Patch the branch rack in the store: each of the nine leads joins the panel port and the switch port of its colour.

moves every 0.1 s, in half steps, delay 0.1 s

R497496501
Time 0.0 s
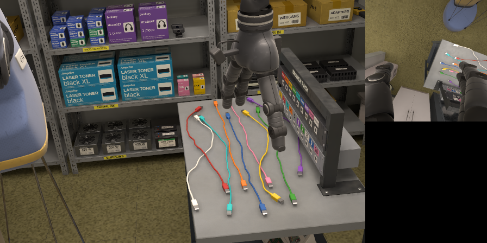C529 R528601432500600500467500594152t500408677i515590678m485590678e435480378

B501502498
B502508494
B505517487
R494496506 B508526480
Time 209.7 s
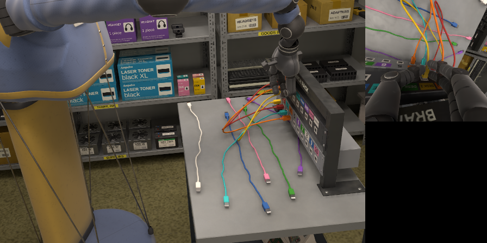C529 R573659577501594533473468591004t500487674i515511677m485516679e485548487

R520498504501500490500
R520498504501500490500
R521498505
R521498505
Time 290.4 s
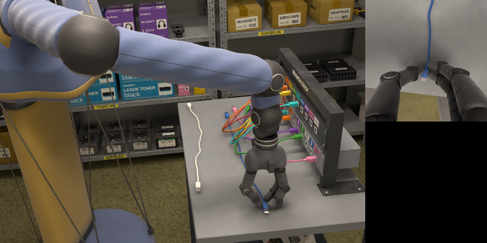C529 R543695482500600497599501515006t500484676i515512677m485513678e450564452

hold
hold
hold
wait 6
R497496503
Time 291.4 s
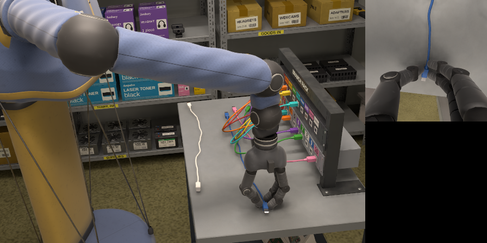C529 R543695482500600497599500515006t500484676i515512677m485513678e450564451

R497488503
R499474504e501486503
R501456509500498500500
R505442516501492498500
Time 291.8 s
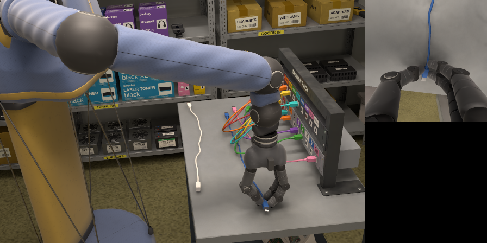C529 R543692482500600497599500516006t500485676i515512677m485515679e449562451

R507434523501484498500
R510436533501472498500
R517438544501460498500e516464516
R521448551501452498500
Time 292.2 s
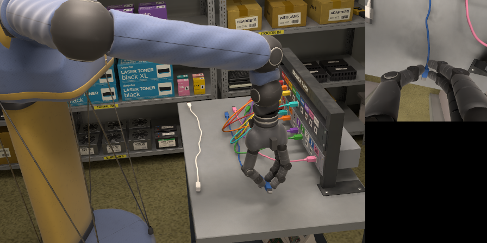C529 R545679487502600498595498530006t500485676i515512677m485515679e448556452

R523452556501448496500
R524462561503446497500
R525468563503448497500
R524476567503448499500e535484529
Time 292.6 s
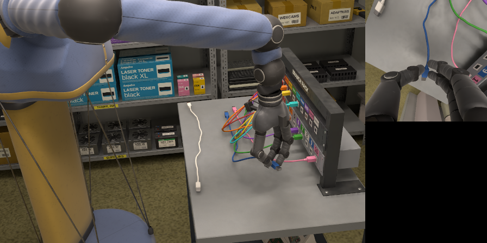C529 R551671499505600500577496563006t500485676i515512677m485515679e452549455

R523484569503448499500e538484532
R527492570505448497500e538490532
R530500567505448497500
R538508557504448499500
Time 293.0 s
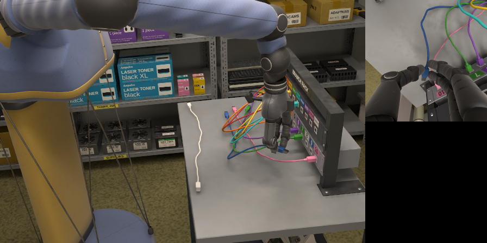C529 R556669513505600505548493587006t500485676i515512677m485515679e459545461

R546514545504448499500
R547524529504448499500
R544530515505450497500
R534530505503454497500e535510533
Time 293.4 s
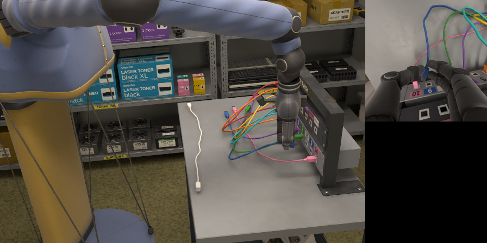C529 R566673520502600509513490599006t500485676i515512677m485515679e469546470

R523526501503460499500e530508529
R513518504503472499500
R508514503501482498500
R503508503
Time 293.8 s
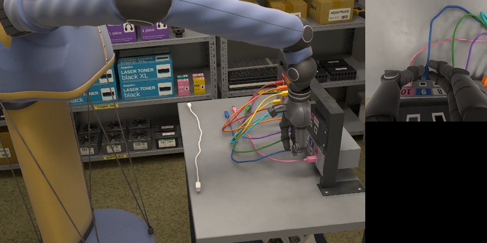C529 R571679521500599512487488598006t500485676i515512677m485515679e475548475

hold
hold
R497496501500500500500
hold
R499498502
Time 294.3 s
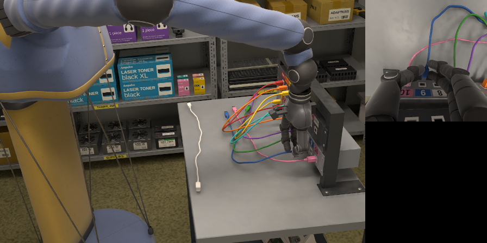C529 R571680521500599512485488598006t500485676i515512677m485515679e476548476

hold
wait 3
R497496501
hold
hold
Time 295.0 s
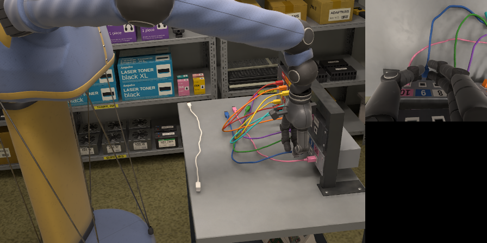C529 R571680521500599512485488598006t500485676i515512677m485515679e476548476

R497496503
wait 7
R502498501505498497500
R505498497513494494500
R506500494516492491500
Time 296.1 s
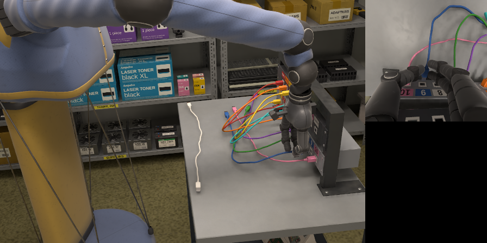C529 R572680521501599514484486598006t500485676i515512677m485515679e475549475

R506498494516492491500
R508498501511496493500
R508498503
R508498507
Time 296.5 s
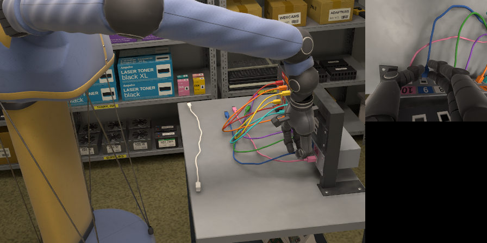C529 R574680520506597523479478595006t500485676i515512677m485515679e471552470

R507496504500500500500
R505496504
R506496502
R506496502
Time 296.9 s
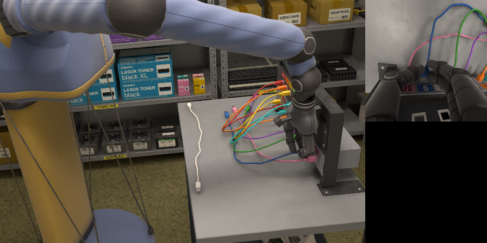C529 R575680520505597524479478595006t500485676i515512677m485515679e472553471

hold
R503496503
hold
hold
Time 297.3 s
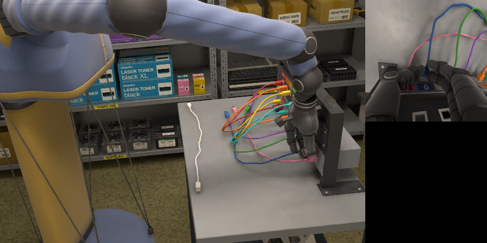C529 R576680520505597524479478595005t500486675i515512677m485515679e472553471

hold
R503496503t500512495i500492496m500486494
R508496503t500513495i500491496
R511496504498500499500t500514494i500490496m500485494
R513496504497500497500
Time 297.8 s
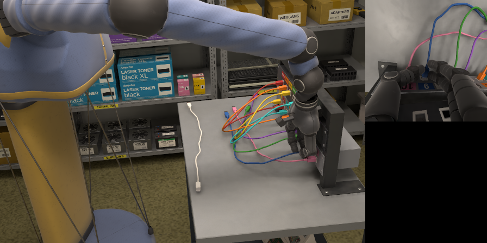C529 R577680520505597524479478595005t500486675i515512677m485515679e473553472

R517496506495500496500
R520496504495500496500
R521496505495500496500
R521496505496500494500
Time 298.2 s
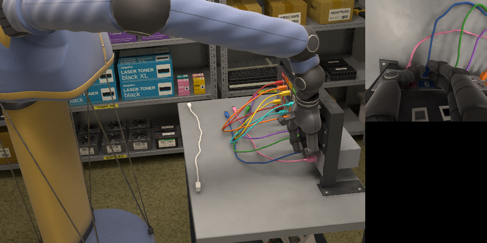C529 R578680520506598521478481596005t500486675i515512677m485515679e475553474

R523496506496502494500
hold
R521498505
hold
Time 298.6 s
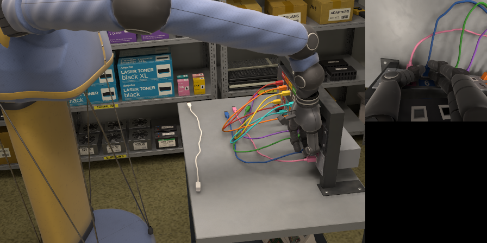C529 R579680520507598519479483596005t500487675i515513677m485516679e476552475

R511498504
R501498504e494498494
R497498503
R492498504
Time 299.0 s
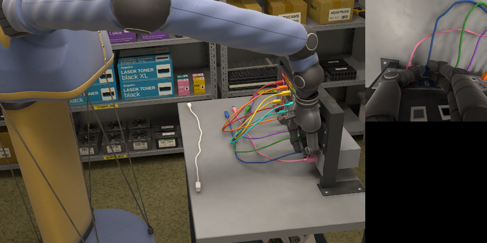C529 R578680520507598519479483596005t500486675i515512677m485515679e475552474

hold
hold
R497494503
hold
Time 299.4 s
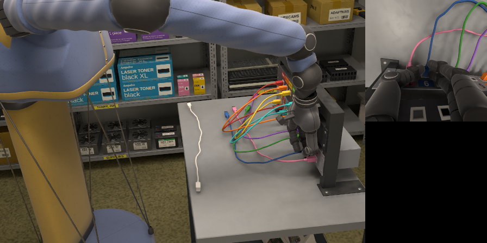C529 R578680520508598519479483596005t500486676i515512677m485515679e474551473

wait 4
R497496501
hold
hold
Rt500511495i500493497m500487494
Rt500503498i500500499m500496497
Rt500494501i500508501m500504499
Rt500491501i500509501m500506499
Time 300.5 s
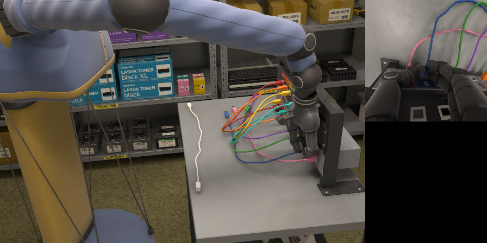C529 R578680520508598519479483596006t500485676i515512677m485516679e474551473

Rt500491501i500509501m500506499
Rt500491501i500505501m500504500
Ri500502500
Rt500492502
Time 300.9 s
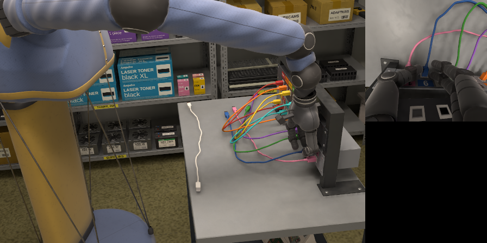C529 R578679520508598519478484596019t500480675i515522678m485522678e473551473

Rt500491502
Rt500491503
R498496499t500490503
R494490500t500490503i500499500
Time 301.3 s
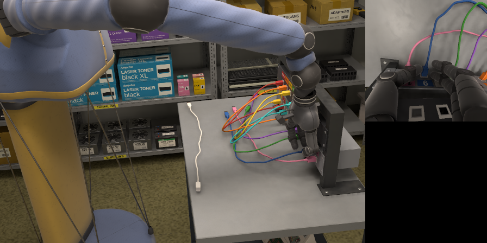C529 R578679521508598519479484596020t500479675i515522678m485522678e474551473

R488474498
R480456497t500492502
R461446497500504500500
R435452497499512502500t500502500
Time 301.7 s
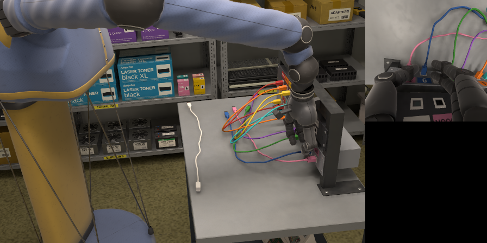C529 R575674520509598518479484596029t500470678i515521678m485522678e471548471

R413464494497528501500t500506499e439486450
R404480491497544503500e432494445
R399492487494554504500t500504499e435504449
R399496487496558505500e439510454
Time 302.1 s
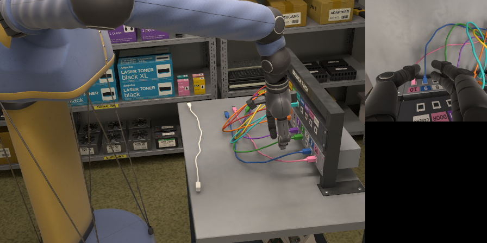C529 R560668518512598515497485599024t500475677i515521678m485522678e458544460

R400498490496560505500e439508456
R398498489496562505500e443510462
R401500488496560507500e451510469
R401500488497560508500e453510471
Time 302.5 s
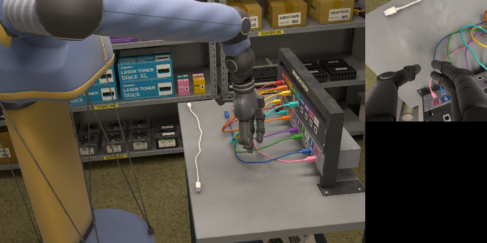C529 R537668515514599505545489589023t500476677i515521678m485522678e444545451

R401506486497562508500e453512471
R401510488497562508500e458516475
R403520488499560510500e460516476
R407528488499560508500e463522479
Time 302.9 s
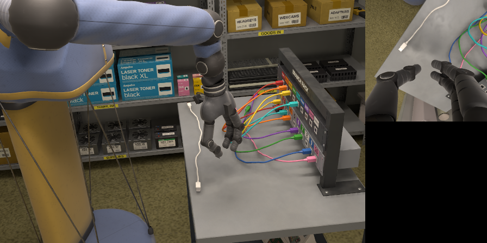C529 R516669512510599499579493561023t500476677i515521678m485522678e434547445

R417540489499562508500e472530482
R433550492501562509500e482534485
R453552495501556509500e491532489
R472548497502550507500e501530496
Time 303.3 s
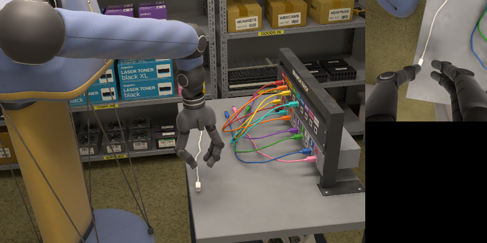C529 R500679509504600496598497522023t500476677i515521678m485522678e428552442

R485536499501540504500
R493526502501526503500
R497514503500514500500
R497506501
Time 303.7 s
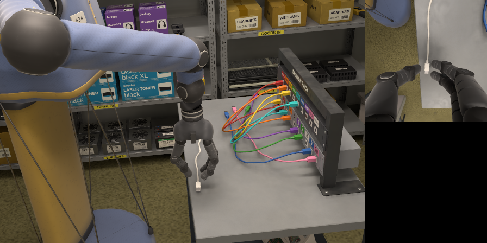C529 R497686509500600497600500497023t500476677i515521678m485522678e429557441

R497502501
hold
R499498504
hold
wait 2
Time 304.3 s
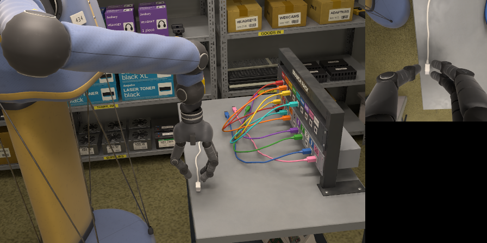C529 R497687509500600496600500496023t500476677i515521678m485522678e429558441

R501502504
R503510505500498500500
R503522505
R503528503500496500500
R501526503
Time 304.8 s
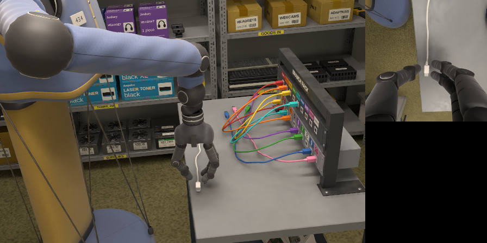C529 R498689509500600497600500497023t500476677i515521678m485522678e430559442

R499518502500498500500
R499508502
R499502504
hold
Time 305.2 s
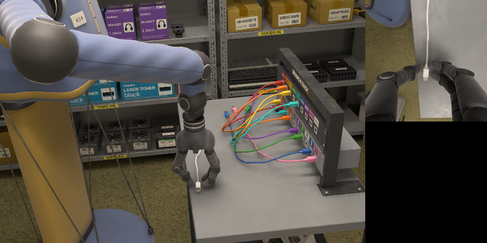C529 R498694509500600497600500498023t500477677i515521678m485522678e431562442

Ri500501501
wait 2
R497504503t500505500i500496500m500495500
hold
Rt500505500i500495500m500495500
Rt500506500i500496500m500495500
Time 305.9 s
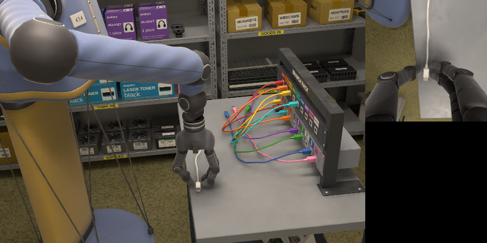C529 R498694509499600497600500498018t500478677i515519678m485519678e431562442

Ri500496500m500495500
Rt500506500i500496500
Rt500504498i500499499m500498499
Rt500508496i500497498m500495497
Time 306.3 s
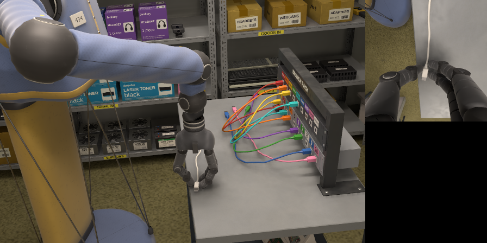C529 R497694509499600497600501498011t500481677i515514678m485514679e432562442

Rt500512495i500494497m500492496
Rt500513495i500492497m500490496
Ri500493498
R499502502
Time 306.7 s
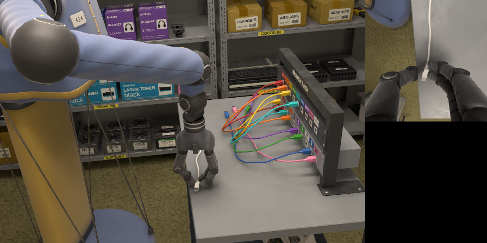C529 R498695509499600497600501498007t500484675i515513677m485514677e432562442

hold
hold
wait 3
R499496502e498492499
R501486503e496490499
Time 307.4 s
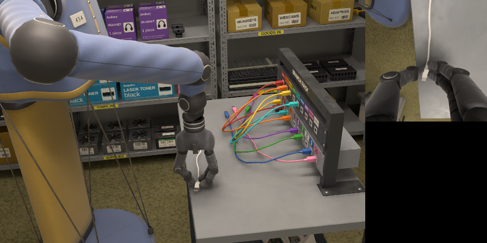C529 R498695509499600497600501498006t500484675i515512677m485514677e431562442

R504466506e492486497
R506450508e494480500
R517434512498492499500e503470505
R532426517500484500500e511464510
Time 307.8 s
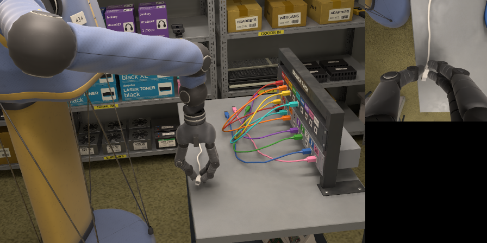C529 R499688510500600497600500499006t500485675i515512677m485514678e431558442

R547428524501470498500e520462515
R556436527501460498500
R564446530501452498500
R569452532501448496500
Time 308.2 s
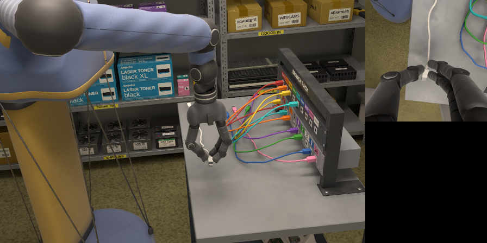C529 R510674514502600498598499522006t500485675i515512677m485514678e435550445

R574462531501448496500e543478529
R578470531501448496500e548480533
R582478532501448496500e550486534
R582484532503450497500e548492533
